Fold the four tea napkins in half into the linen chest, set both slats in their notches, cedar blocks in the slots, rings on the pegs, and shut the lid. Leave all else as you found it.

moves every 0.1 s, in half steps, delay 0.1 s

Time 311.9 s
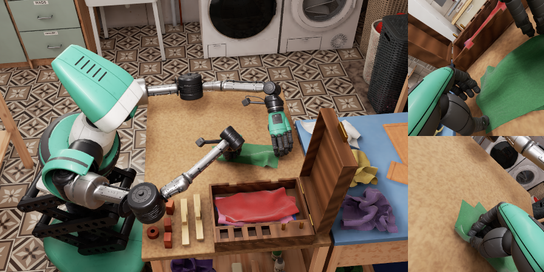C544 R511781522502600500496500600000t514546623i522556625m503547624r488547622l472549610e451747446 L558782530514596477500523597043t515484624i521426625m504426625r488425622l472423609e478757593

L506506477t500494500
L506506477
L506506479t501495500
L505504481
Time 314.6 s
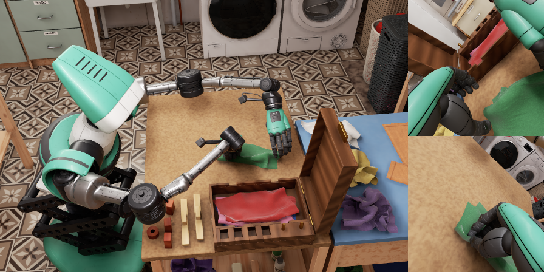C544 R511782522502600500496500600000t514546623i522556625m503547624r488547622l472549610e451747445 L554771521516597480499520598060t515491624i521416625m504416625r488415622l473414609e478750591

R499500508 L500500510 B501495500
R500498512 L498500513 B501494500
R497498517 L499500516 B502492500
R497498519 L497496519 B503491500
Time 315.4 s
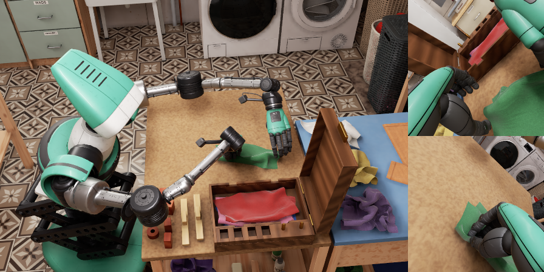C544 R511781522502600500496500600000t514546623i522556625m503547624r488547622l472549610e454746443 L554770521516597480499520598060t515491624i521416625m504416625r488415622l473414609e478751590

R499500529 L499500531 B503485500
R498500531 L498500531 B504484500
R498498533 L498498533 B504484500
R498500533 L498500533 B504483500
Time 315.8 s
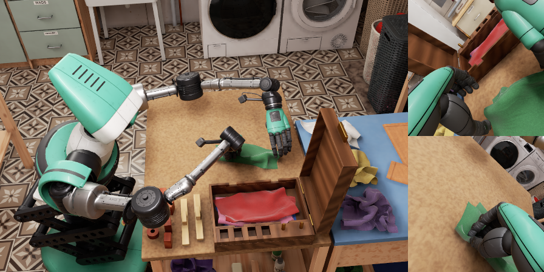C544 R511781521502600500496500600000t514546623i522556625m503547624r488547622l472549610e455746441 L554770521516597480499520598060t515491624i521416625m504416625r488415622l473414609e478751588

R498498533 L496500535 B503483500
R498498533 L496498533 B503483501
R498500533 L498498531 B503484500
R496500533e504494522 L498498533 B504484500
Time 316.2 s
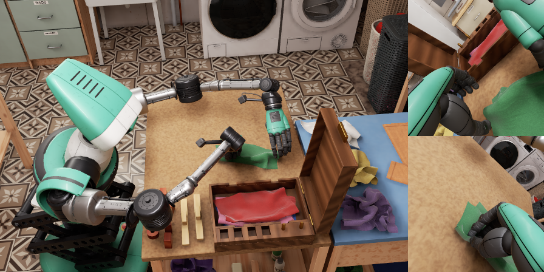C544 R511782521501600500496500600000t514546623i522556625m503547624r488547622l472549610e457746439 L554771521516597480499520598060t515491624i521416625m504416625r488415622l473414609e476753586

R498500531e504490524 L499502531 B504485500
R499498529 L497500529 B504485500
R497498529 L497496527 B503486500
R496498525 L497498527e495494515 B502487500
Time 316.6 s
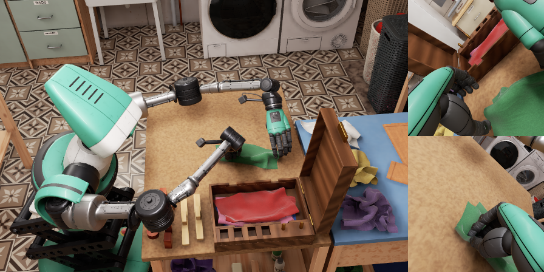C544 R511782521501600500496500600000t514546623i522556625m503547624r488547622l472549610e458744437 L554771521516597480499520598060t515491624i521416625m504416625r488415622l473414609e476753583

R496500525 L498498525 B502488500
R498500521 L498498523 B503490500
R499500518 L499500516 B502491500
R501500514 L501502516 B502492500
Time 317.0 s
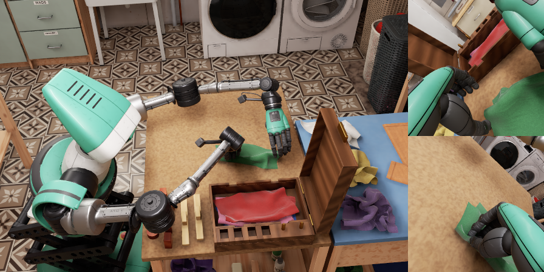C544 R511781521502600500496500600000t514546623i522556625m503547624r488547622l472549610e459744436 L554770521516597480499520598060t515491624i521416625m504416625r488415622l473414609e475753581

R498498513 L498500513 B501494500
R497498509 L497496509 B501496500
R499500506 L497500507 B500497500
hold
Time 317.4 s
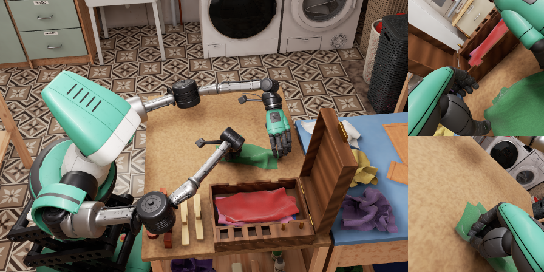C544 R511782521502600500496500600000t514546623i522556625m503547624r488547622l472549610e459744436 L554770521516597480499520598060t515491624i521416625m504416625r488415622l473414609e474753579

R500500500
L500498500
hold
hold
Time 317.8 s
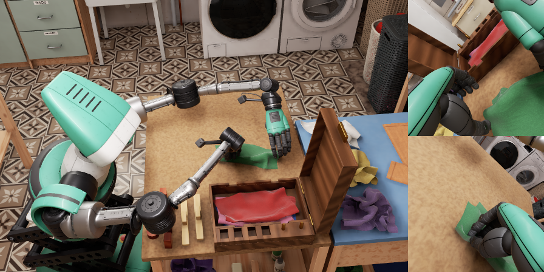C544 R511782521502600500496500600000t514546623i522556625m503547624r488547622l472549610e459745436 L554771521516597480499520598060t515491624i521416625m504416625r488415622l473414609e474753579

hold
L495500497504502501500
L493500493509504503500
L490500490513504504500
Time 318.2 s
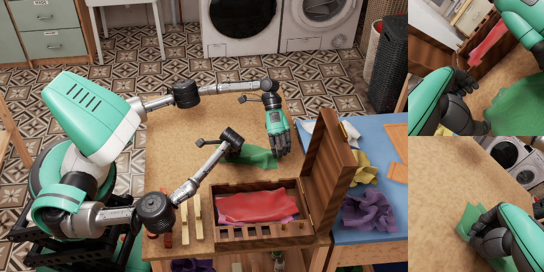C544 R511782521502600500496500600000t514546623i522556625m503547624r488547622l472549610e459745436 L553771520515597483500517598060t515491624i521416625m504416625r488415622l473414609e475752578

L490500490515506503500
L488502490517506505500
L486502488517506505500
L485502486517506505500
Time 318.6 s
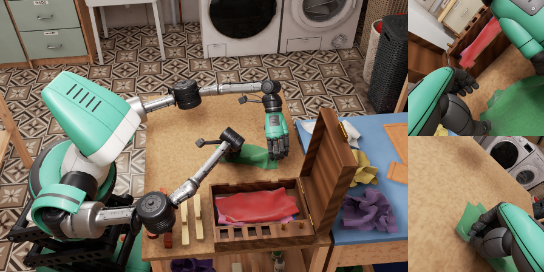C544 R511782521502600500496500600000t514546623i522556625m503547624r488547622l472549610e459745436 L551771519512599492504507600060t515491624i521416625m504416625r488415622l473414609e476750574

L485500486517508505500
L485500486519508505500
L486504488519508505500
L486510488517506503500
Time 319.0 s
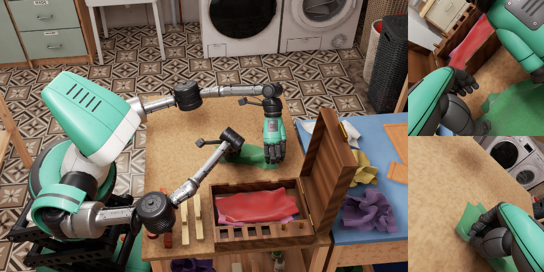C544 R511782521502600500496500600000t514546623i522556625m503547624r488547622l472549610e459745436 L548772516508600505509494599060t515491624i521416625m504416625r488415622l473414609e477747569

L486520492514506501500
L487526494513506502500
L489526496510504500500
L493514497506502499500
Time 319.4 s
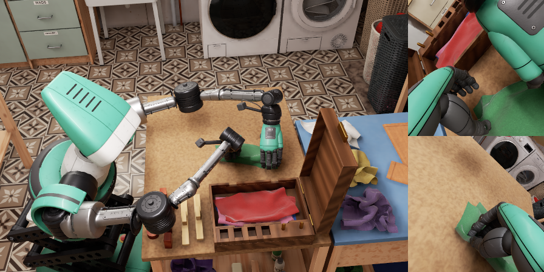C544 R511782521502600500496500600000t514546623i522556625m503547624r488547622l472549610e459745436 L545777515507598516514483598060t515491624i521416625m504416625r488415622l473414609e478748567

hold
hold
L498504500
L498512500
L498514500
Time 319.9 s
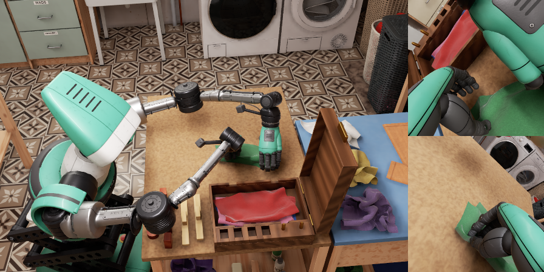C544 R511782521502600500496500600000t514546623i522556625m503547624r488547622l472549610e459745436 L545778515508598516514483597060t515491624i521416625m504416625r488415622l473414609e477749568

L500512500
L500512502
L498512502
L498508500
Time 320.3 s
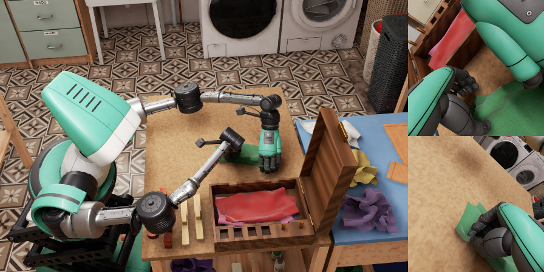C544 R511782521502600500496500600000t514546623i522556625m503547624r488547622l472549610e459745436 L545781515508598516514483597060t515491624i521416625m504416625r488415622l473414609e477750569

hold
hold
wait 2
Lt500494500i500505500m500505500r500505500l500505500
hold
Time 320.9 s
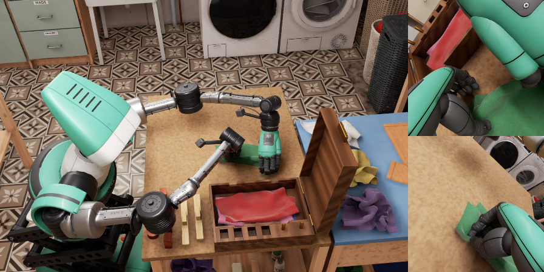C544 R511782521502600500496500600000t514546623i522556625m503547624r488547622l472549610e459745436 L545782515508598516514483597060t515491624i521416625m504416625r488415622l473414609e477750569

Lt500494500i500505500m500505500r500505500l500504500
Lt500496500i500505500m500505500r500505500l500504500
Lt500496500i500505500m500505500r500505500l500504500
Lt500496500i500505500m500505500r500506500l500504500
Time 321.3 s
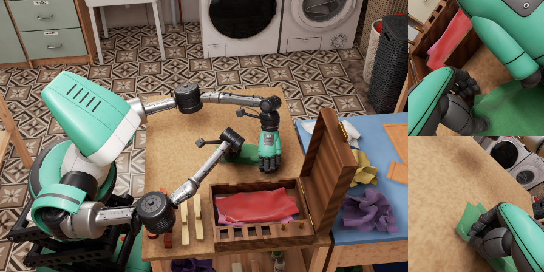C544 R511782521502600500496500600000t514546623i522556625m503547624r488547622l472549610e459745436 L545782515508598516514483597045t515484624i521423625m504423625r488422622l473421609e477750569

Lt500496500i500505500m500505500r500506500l500504500
Lt500496500i500505500m500505500r500506500l500504500
Lt500496500i500505500m500505500r500506500l500504500
Lt500496500i500505500m500505500r500506500l500504500
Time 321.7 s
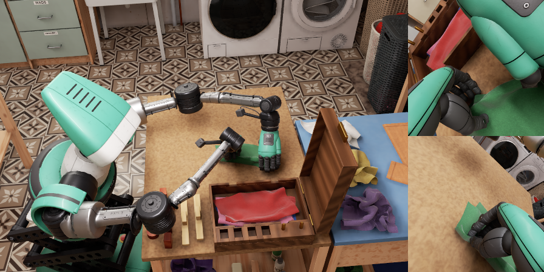C544 R511782521502600500496500600000t514546623i522556625m503547624r488547622l472549610e459745436 L545782515508598516514483597036t515480624i521429625m504429625r488429622l473425609e477750569

Lt500496500i500505500m500505500r500506500l500504500
Lt500496500i500505500m500505500r500506500l500504500
Lt500496500i500505500m500505500r500506500l500505500
Lt500496500i500505500m500505500r500506499l500505500
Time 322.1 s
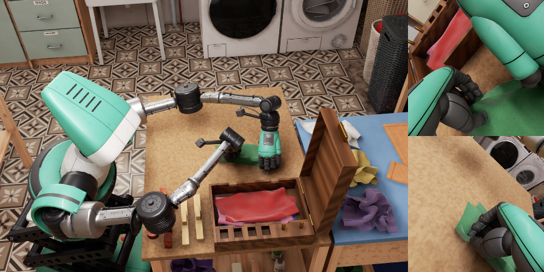C544 R511782521502600500496500600000t514546623i522556625m503547624r488547622l472549610e459745436 L545782515508598516514483597025t515475624i521435625m504435625r488437622l473430609e477750569

Lt500495500i500505500m500505500r500506499l500505500
Lt499495500i500505500m500506500r500506500l500505500
Lt499495500i500505500m500506500l500505500
Lt500495500i500506500m500506500r500505500l500505500
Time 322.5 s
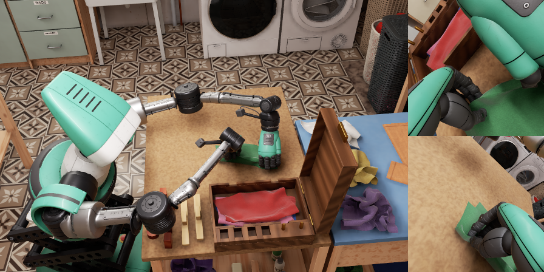C544 R511782521502600500496500600000t514546623i522556625m503547624r488547622l472549610e459745436 L545782515508598516514483597012t515469624i521442626m504443626r488445622l473437609e477750569

Lt500495500i500506500m500506500r500505500l500505500
Lt500495500i500506500m500506500r500505500l500505500
Lt500495500i500506499m500506500r500504500l500505500
Lt500494500i500505499l500505500
